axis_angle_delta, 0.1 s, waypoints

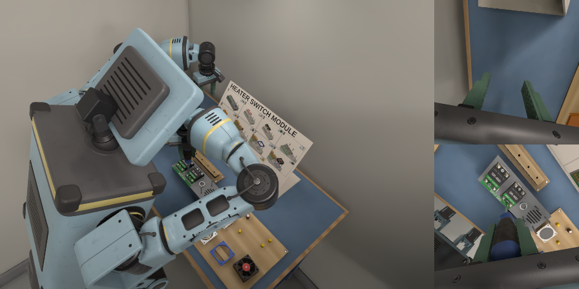R 336 -1 204, 1 1 -100, 92 -40 0, 29. L 600 317 126, 1 0 -100, -100 0 -1, 51. Base. Camera 79 -553 973, 36 53 -76, 85 -53 4

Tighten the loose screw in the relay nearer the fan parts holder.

right position: 0.0 0.1 -0.5; rotation: 0.00 0.01 -1.00 30.3; gripper: 0.0
left position: 0.0 0.0 0.0; rotation: -0.80 -0.60 0.06 0.3
base: 0.1 0.1 0.0
